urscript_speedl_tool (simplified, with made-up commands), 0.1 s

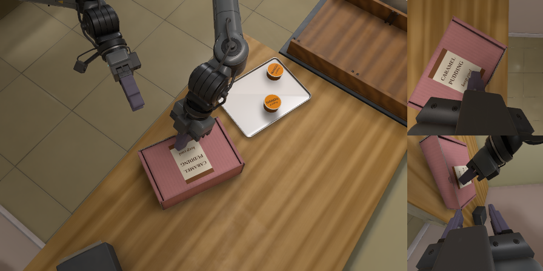R -144 741 411, 40 42 -81, 18 -91 -38, 60. L -39 822 342, -30 91 -29, -70 0 72, 0. Base. Camera 1721, 2 91 41, 100 -2 0

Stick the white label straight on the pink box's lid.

right: speedl(in_tool([0.000, 0.000, 0.000, 0.00, 0.00, 0.00]), a=5)
right: rq_move(92)
left: speedl(in_tool([0.026, 0.007, -0.045, 0.00, 0.00, 0.00]), a=5)
left: rq_move(255)
set_base([0.000, 0.000, 0.00])
